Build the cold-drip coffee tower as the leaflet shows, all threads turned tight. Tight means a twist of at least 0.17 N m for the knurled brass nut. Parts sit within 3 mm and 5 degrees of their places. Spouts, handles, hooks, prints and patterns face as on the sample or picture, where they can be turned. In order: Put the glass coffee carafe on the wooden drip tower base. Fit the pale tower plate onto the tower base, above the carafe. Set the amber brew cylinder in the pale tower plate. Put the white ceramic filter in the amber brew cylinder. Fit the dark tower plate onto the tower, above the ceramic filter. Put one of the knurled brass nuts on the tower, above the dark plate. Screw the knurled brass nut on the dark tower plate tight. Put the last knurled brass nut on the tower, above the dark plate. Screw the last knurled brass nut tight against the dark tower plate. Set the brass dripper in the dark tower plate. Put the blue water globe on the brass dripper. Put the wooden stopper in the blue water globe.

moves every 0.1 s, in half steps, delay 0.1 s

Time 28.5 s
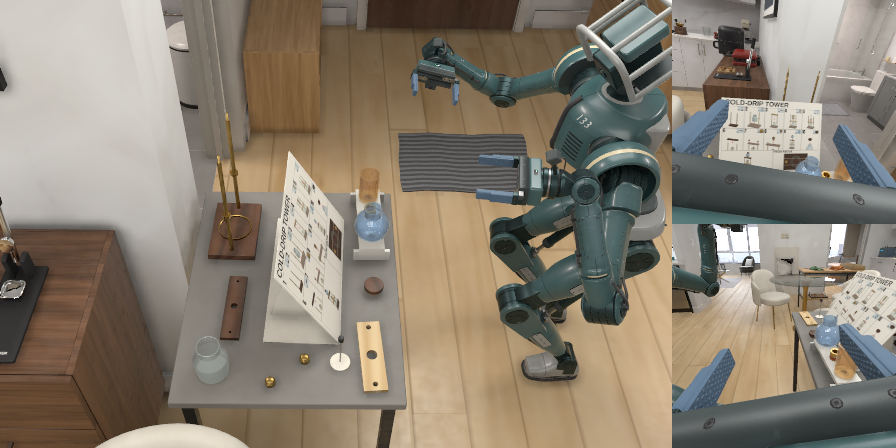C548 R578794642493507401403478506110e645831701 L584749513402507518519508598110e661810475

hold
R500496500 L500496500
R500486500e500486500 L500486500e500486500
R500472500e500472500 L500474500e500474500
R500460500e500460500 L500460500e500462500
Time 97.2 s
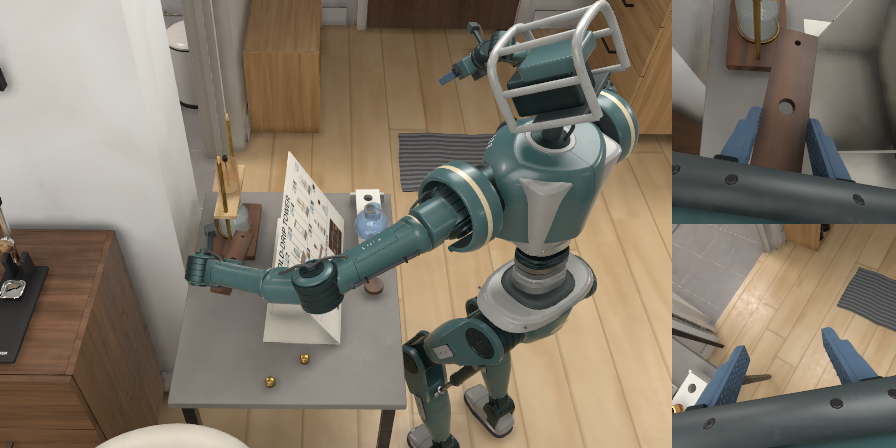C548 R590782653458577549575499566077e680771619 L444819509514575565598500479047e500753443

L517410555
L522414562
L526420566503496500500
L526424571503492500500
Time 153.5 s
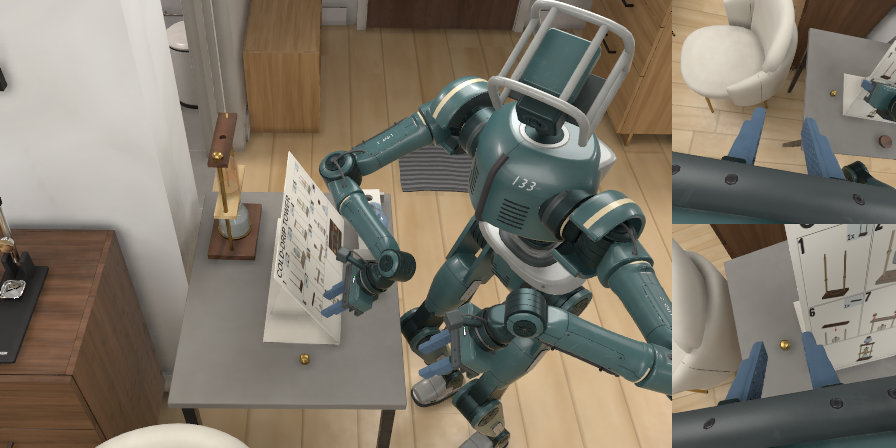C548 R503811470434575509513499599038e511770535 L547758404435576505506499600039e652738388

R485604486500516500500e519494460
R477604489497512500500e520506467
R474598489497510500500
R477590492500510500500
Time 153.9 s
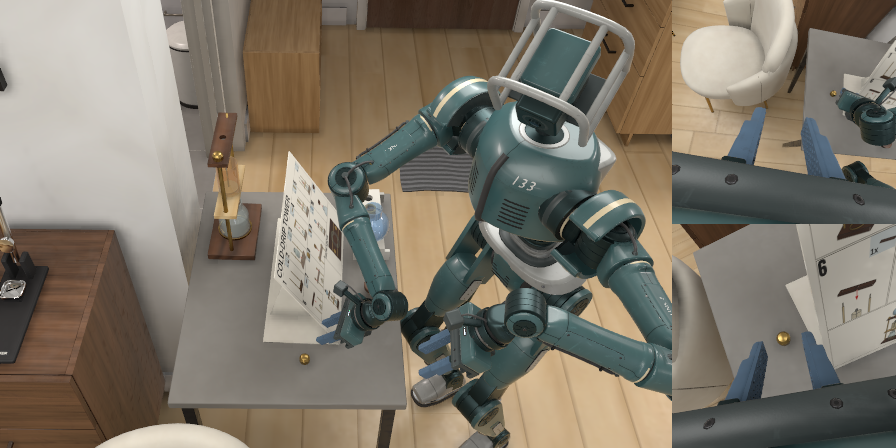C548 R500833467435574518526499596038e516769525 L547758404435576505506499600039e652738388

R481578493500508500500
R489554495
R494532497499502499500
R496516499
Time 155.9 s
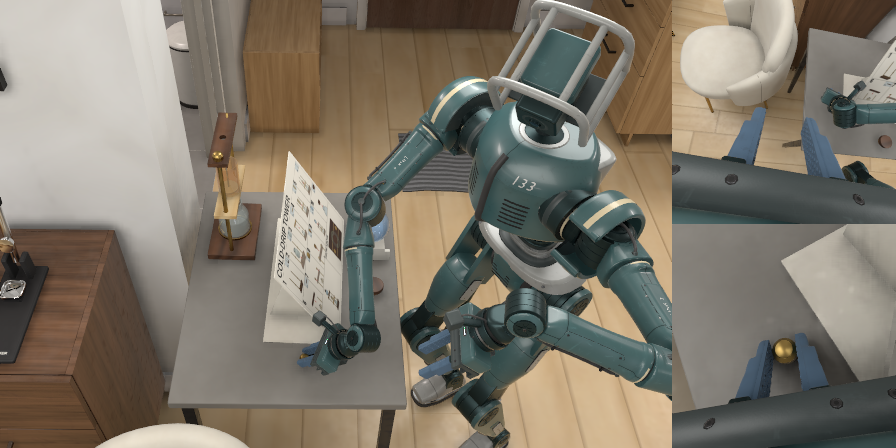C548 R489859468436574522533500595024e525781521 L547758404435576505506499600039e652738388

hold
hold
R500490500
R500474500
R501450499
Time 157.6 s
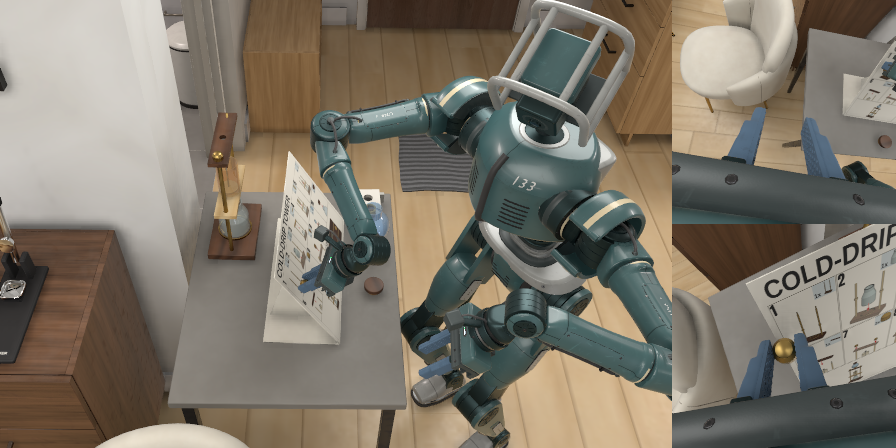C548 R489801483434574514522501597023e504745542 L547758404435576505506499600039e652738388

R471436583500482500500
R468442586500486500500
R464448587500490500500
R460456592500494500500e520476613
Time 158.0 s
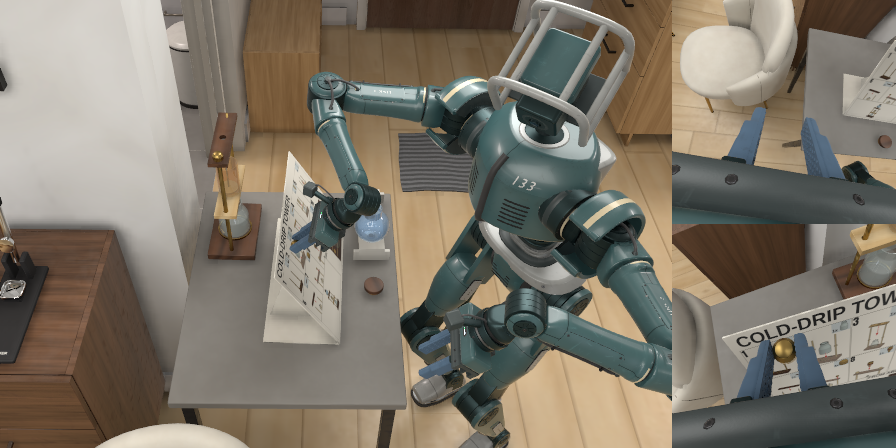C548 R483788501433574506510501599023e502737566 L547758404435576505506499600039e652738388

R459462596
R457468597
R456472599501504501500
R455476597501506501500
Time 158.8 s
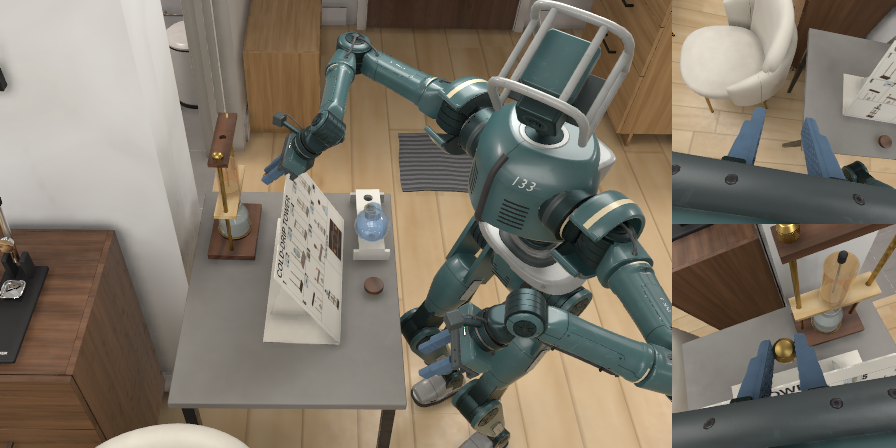C548 R465775542433574508513501599023e517737609 L547758404435576505506499600039e652738388

R455474597501506501500
R453476599501506501500
R453476599500506500500
R455474600500506500500
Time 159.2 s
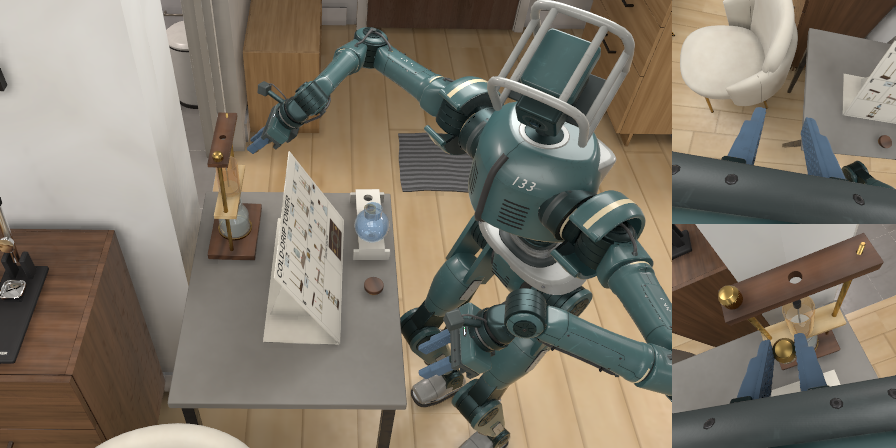C548 R455770564434574511517501599023e528740621 L547758404435576505506499600039e652738388

R456474596501506501500
R459478590501506501500
R464482576500506500500
R475486553
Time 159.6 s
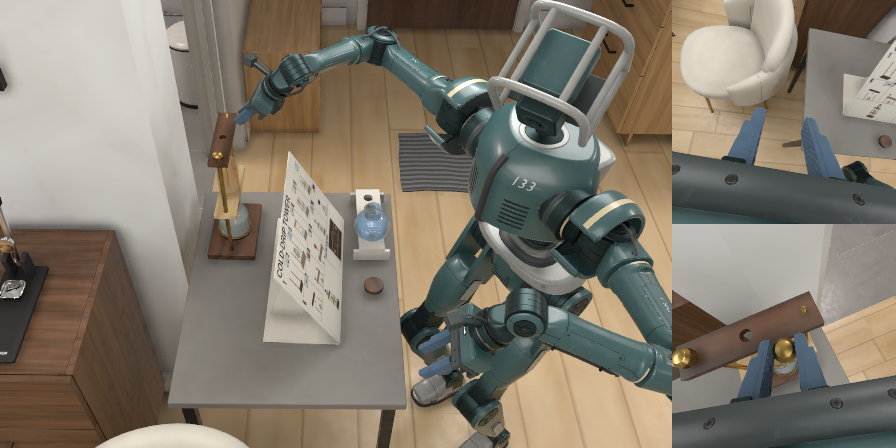C548 R447765584435574514521501598023e534742626 L547758404435576505506499600039e652738388

R485490533
R493496516
hold
hold
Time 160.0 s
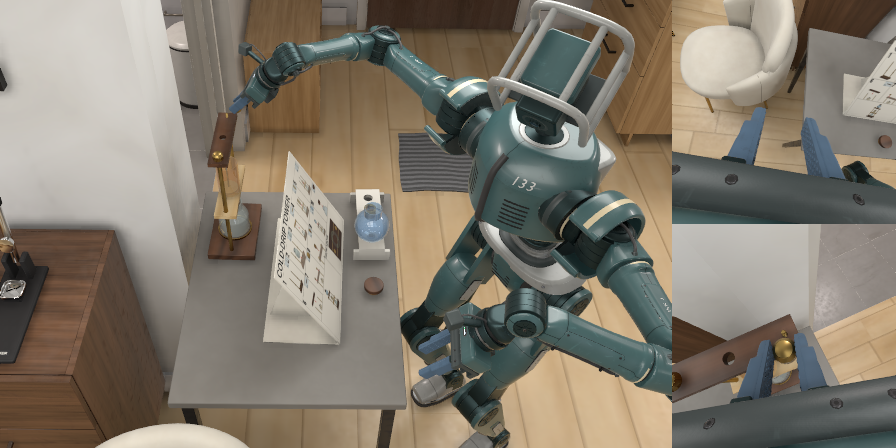C548 R444763590435574514522501598023e536742627 L547758404435576505506499600039e652738388

hold
hold
hold
R500500497
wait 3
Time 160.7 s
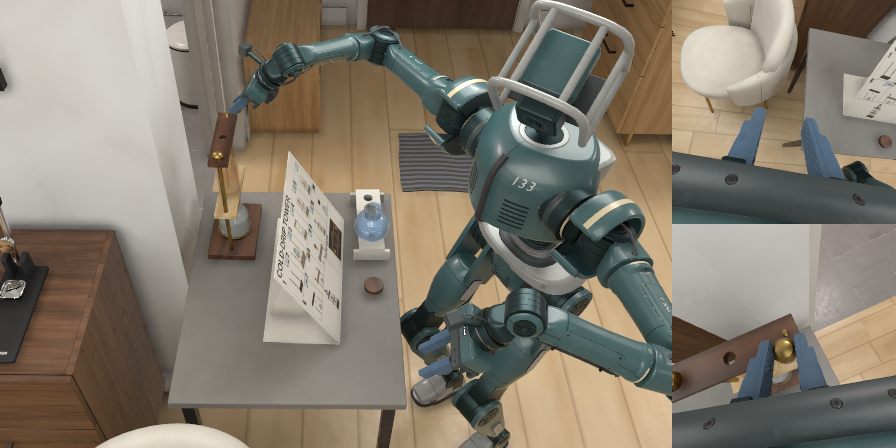C548 R444764589435574514522501598023e536742627 L547758404435576505506499600039e652738388

R490502502
R480506503501500501500
R472510506
R468512508
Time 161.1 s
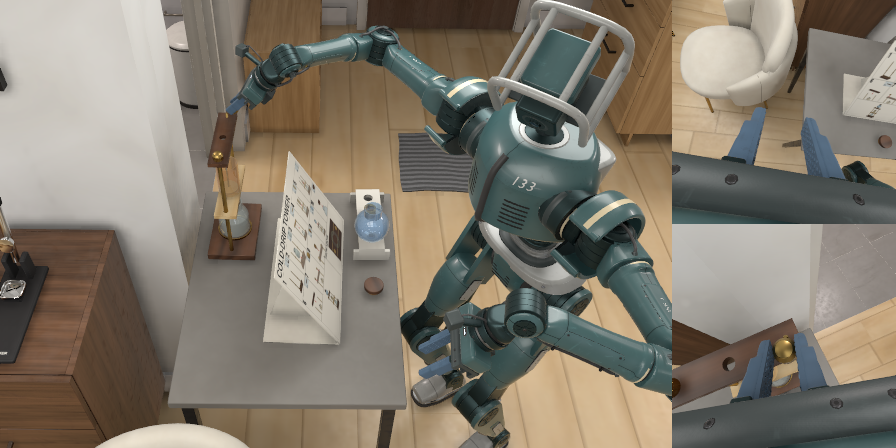C548 R441765590434574515522500598023e535742626 L547758404435576505506499600039e652738388

R476514505
R489516503
R497514500
R500514500
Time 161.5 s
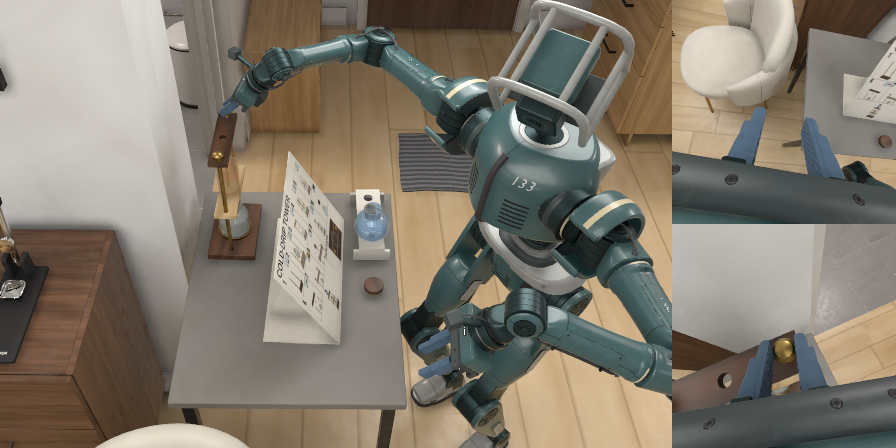C548 R437767591434574515522500598023e533742625 L547758404435576505506499600039e652738388

R500508500
hold
hold
R500504500500500500516
hold
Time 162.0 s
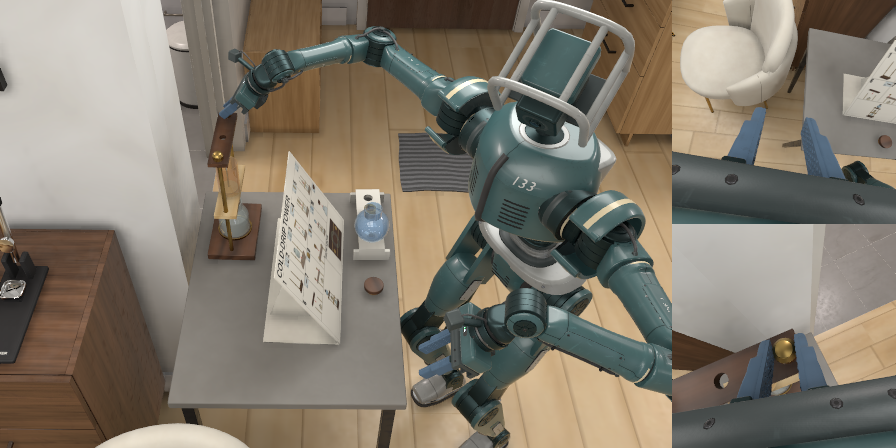C548 R437769591434574515522500597023e533742625 L547758404435576505506499600039e652738388

hold
R500498500
hold
hold
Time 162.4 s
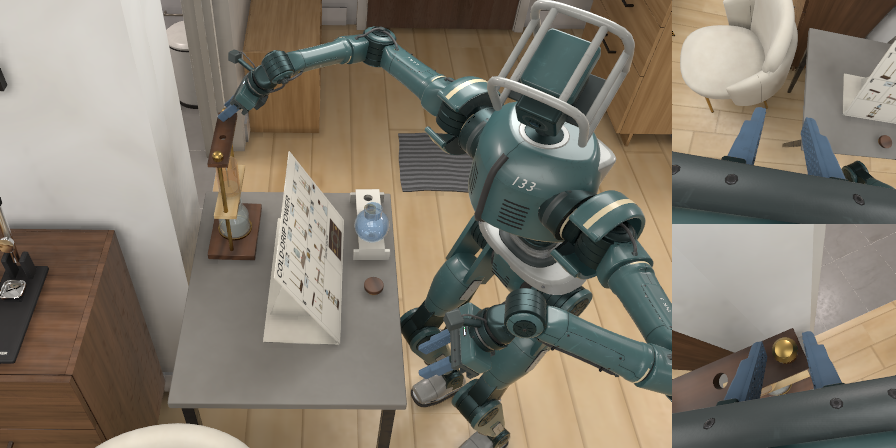C548 R437769591434574515522500597039e533742625 L547758404435576505506499600039e652738388

hold
R500488500
R501478499500500497500
R501472499498500487500
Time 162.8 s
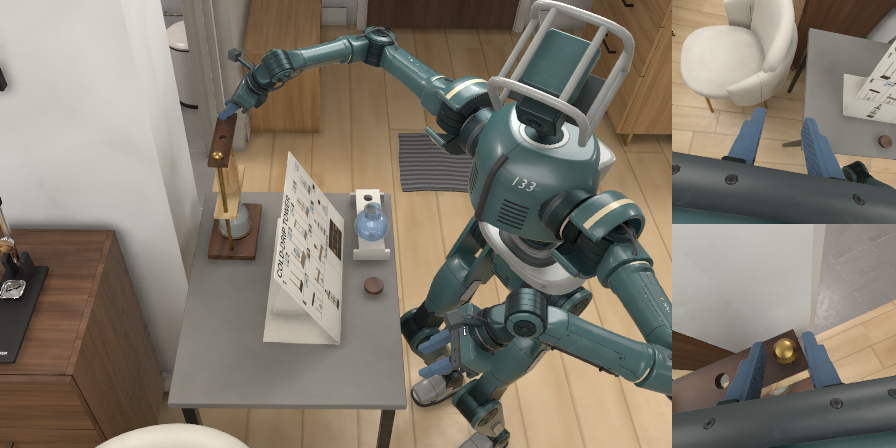C548 R437767591434574515522500597039e533742625 L547758404435576505506499600039e652738388

R501474499495500476500
R501478499492500468500e467474468
R503484497492500465500
R501488499492502462500
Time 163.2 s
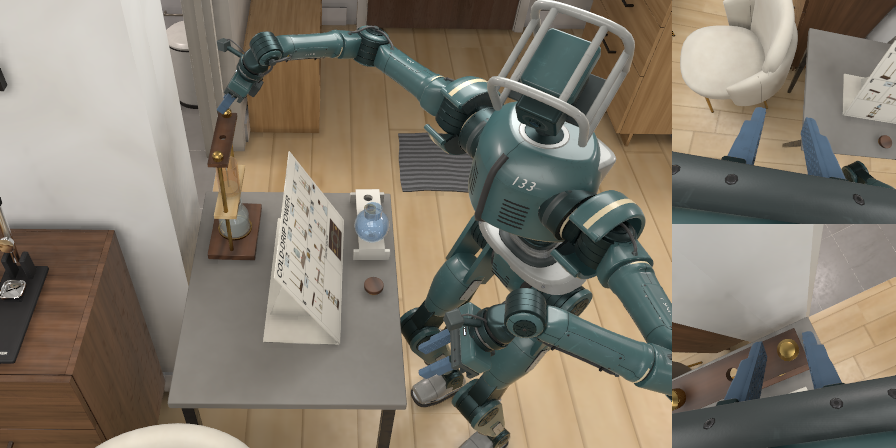C548 R437762591449585511522500598039e528739621 L547758404435576505506499600039e652738388

R500498500492500462500
R499500501493500463500
R501504501493500463500
R503506500492500462500
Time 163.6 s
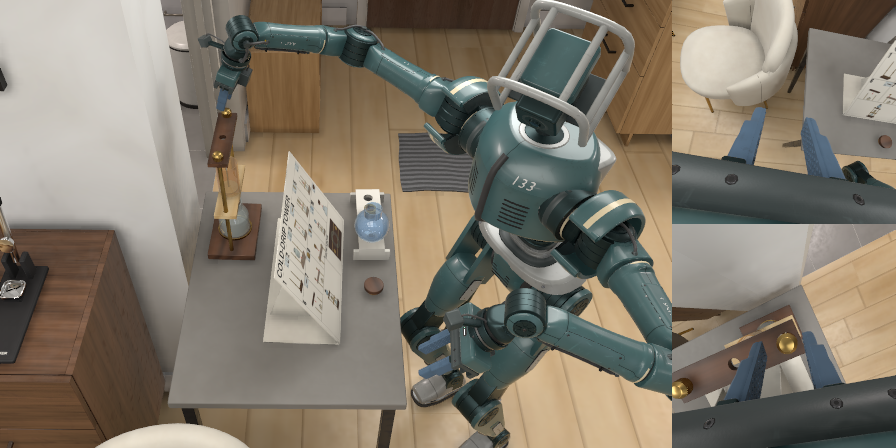C548 R437762591474596506522500598039e520733612 L547758404435576505506499600039e652738388

R504510501492502465500
R504508501494502472500
R504506501497500480500
R503504500498500490500
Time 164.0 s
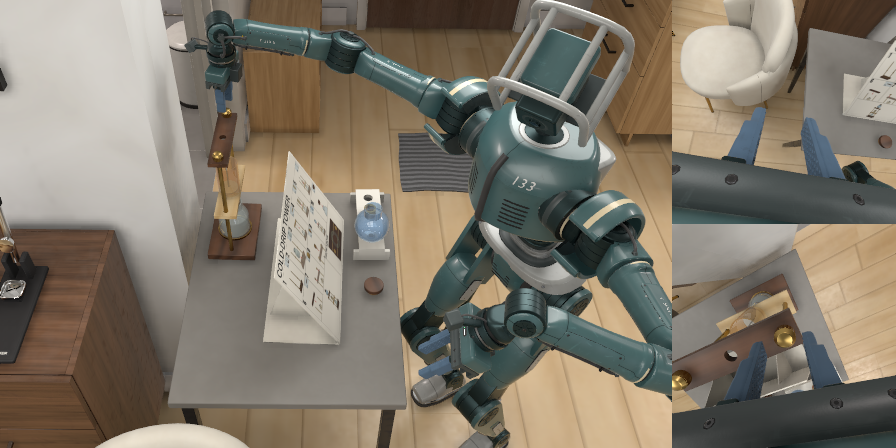C548 R438763590497600500522501597039e512730599 L547758404435576505506499600039e652738388

hold
hold
R500498500500500500500
hold
hold
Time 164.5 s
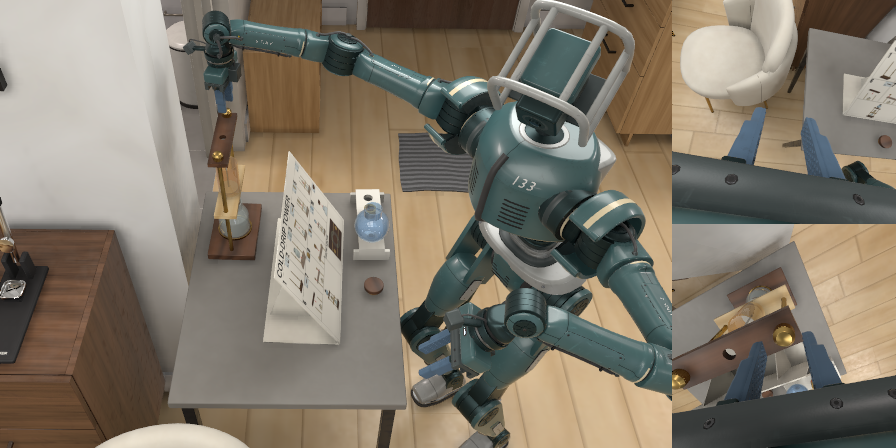C548 R439764590500600499522501597039e511729596 L547758404435576505506499600039e652738388

R499508501
R499516501
R499524501
R500528500
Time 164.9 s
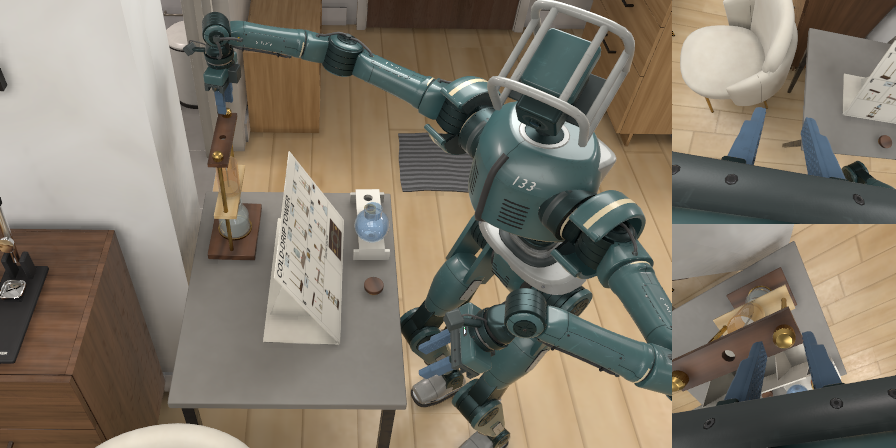C548 R438765590500600499522501597039e511730597 L547758404435576505506499600039e652738388

R500526500
R500520500
hold
hold
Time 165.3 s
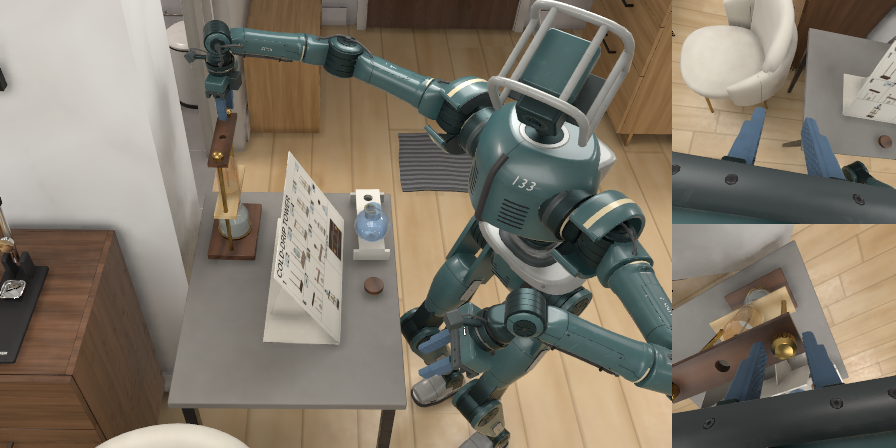C548 R438770590500600499522501597039e511732598 L547758404435576505506499600039e652738388

hold
R500500500500500500461
hold
hold
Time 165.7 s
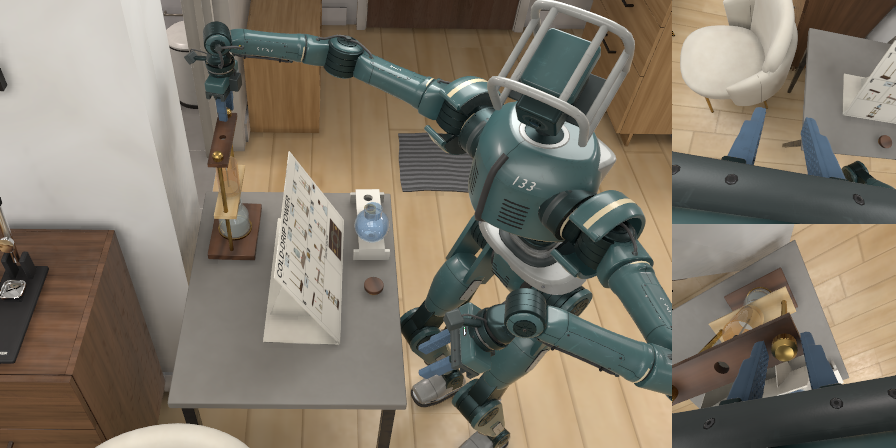C548 R438771590500600499522501597031e511732599 L547758404435576505506499600039e652738388

hold
hold
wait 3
R500500500500546500500
R500500500500590500500
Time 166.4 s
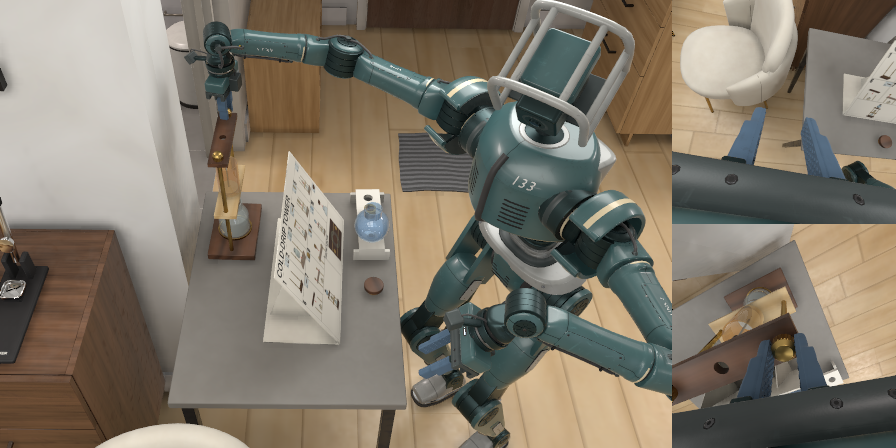C548 R438771590500600500522500597023e511732599 L547758404435576505506499600039e652738388

R500500500500610500500
R500500500500612500500
R500500500500612500500
R500500500500612500500e500494500
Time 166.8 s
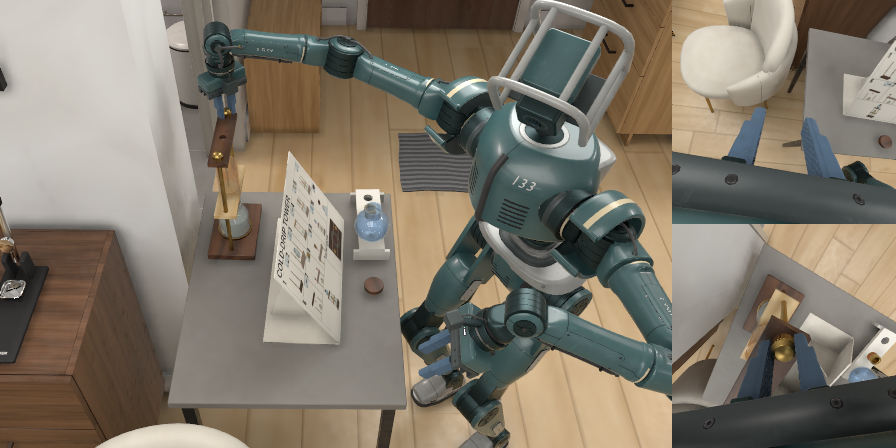C548 R438771590500600500581500558023e511733599 L547758404435576505506499600039e652738388

R500500500500612500500
R500500500500612500500
R500500500500612500500
R500500500500612500500
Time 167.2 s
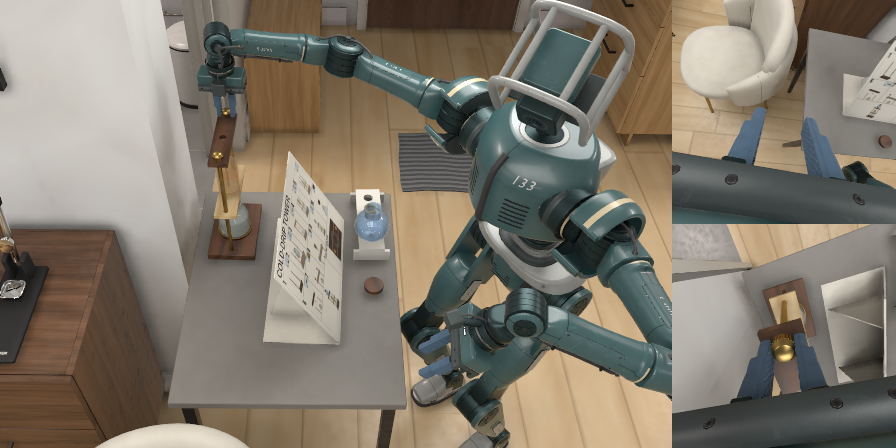C548 R438771590500600499598500482023e511732599 L547758404435576505506499600039e652738388

R500500500500614500500
R500500500500604500511
R500500500500568500500
R500500500500526500500
